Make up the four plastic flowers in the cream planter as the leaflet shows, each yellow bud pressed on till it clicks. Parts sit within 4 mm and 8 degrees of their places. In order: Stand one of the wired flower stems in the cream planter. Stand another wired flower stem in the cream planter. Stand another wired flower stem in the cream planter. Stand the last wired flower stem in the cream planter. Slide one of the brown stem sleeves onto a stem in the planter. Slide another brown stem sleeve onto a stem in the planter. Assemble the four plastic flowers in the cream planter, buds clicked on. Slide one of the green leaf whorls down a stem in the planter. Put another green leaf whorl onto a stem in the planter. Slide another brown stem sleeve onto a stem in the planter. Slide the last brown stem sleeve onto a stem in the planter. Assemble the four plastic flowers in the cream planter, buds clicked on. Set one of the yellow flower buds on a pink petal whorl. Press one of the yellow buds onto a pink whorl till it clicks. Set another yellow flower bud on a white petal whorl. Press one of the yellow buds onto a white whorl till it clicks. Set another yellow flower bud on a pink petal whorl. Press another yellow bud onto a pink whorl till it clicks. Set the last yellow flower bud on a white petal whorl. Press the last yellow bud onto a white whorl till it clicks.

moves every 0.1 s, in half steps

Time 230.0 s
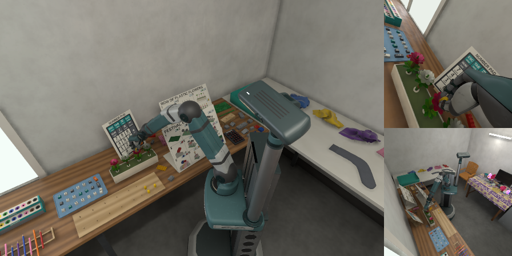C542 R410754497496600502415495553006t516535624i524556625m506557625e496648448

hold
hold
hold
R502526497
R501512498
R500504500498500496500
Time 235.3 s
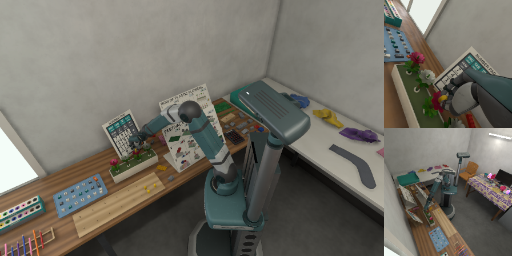C542 R411755497495600503415494553003t513538623i525559625m506553623e496648448

R498502503494500491500
R495498507
R495496507
hold
Ri497488497m500496499
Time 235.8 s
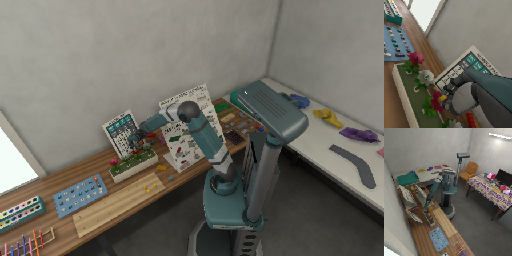C542 R410754498500600500415500553003t514538623i525559626m505552623e496648448

hold
R500500500t503513496i497489497m500497499
Rt501506498i499496498m500499499
Rt500500499i500501500m500501500
Rt500498500i500503500m500503500
Rt500496500i500504500m500505500
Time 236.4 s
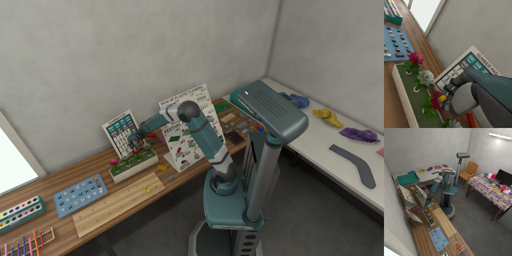C542 R410754498500600500415500553006t514536623i525561626m505553623e496648448

Ri500503499m500504500
hold
Ri500502500
Rm500503500
R501498498t501499501i499499500m500504501
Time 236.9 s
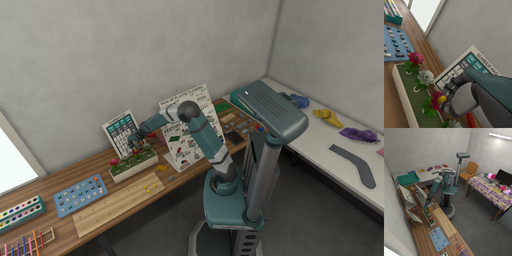C542 R410754498500600500415500553013t514533623i525565626m505558623e496648448

R504496498t501498501m501504502
R505496496m501503502
R506496495
R506498495
Rm500501500
